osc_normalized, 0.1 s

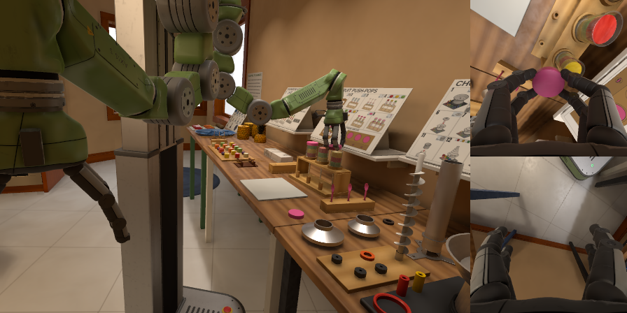R 67 -603 238, 0 0 -100, 71 70 0, 126, tips 18 -74 147, 18 74 147, -18 74 147, -18 -74 147. L 524 291 217, 15 6 -99, 47 87 13, 36, tips 19 25 146, 18 -26 146, -18 -25 146, -18 25 146. Base. Camera 317 -829 415, -17 95 -24, 98 19 5

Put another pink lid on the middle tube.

[0.000, 0.000, 0.000, 0.000, 0.000, 0.000, -1.00, 0.000, 0.000, 0.000, 0.000, 0.000, 0.000, 0.000, 0.000, 0.000, 0.000, 0.000, 0.000, 0.011, 0.138, 0.048, 0.005, -0.028, 0.062, 0.67, 0.000, 0.000, 0.000, 0.000, 0.000, 0.000, 0.000, 0.000, 0.000, 0.000, 0.000, 0.000, 0.000, 0.000, 0.000]
